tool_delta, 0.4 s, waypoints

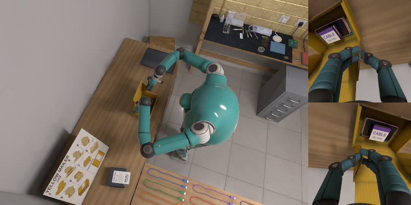R 2 1341 848, -35 94 0, -3 -2 -100, 0, tips 0 -5 144, 12 8 146, -12 5 145. L -76 1346 651, -25 94 22, -67 -1 -75, 0, tips 0 7 145, 12 -6 146, -12 -7 146. Base. Camera 1510, 3 88 47, 100 -4 0

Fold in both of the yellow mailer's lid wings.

R493516503508500523500t500528481i500476487m500481489 L492484502492500478500t500471481i500521488m500522488 B500500500
